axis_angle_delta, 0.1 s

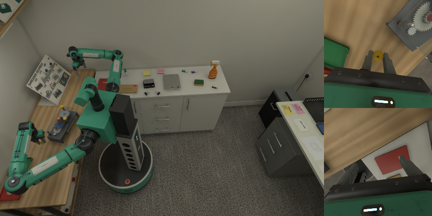R 457 -462 214, 1 0 -100, -8 -100 0, 110. L 474 236 115, 1 0 -100, -84 -53 -1, 27. Base. Camera -552 720 1406, 13 -60 -79, -98 -20 0

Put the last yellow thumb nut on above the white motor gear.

right position: 0.0 0.0 0.0
left position: 0.0 -0.2 2.6; rotation: -0.01 0.00 1.00 26.1; gripper: 0.0
base: 0.0 0.0 0.0
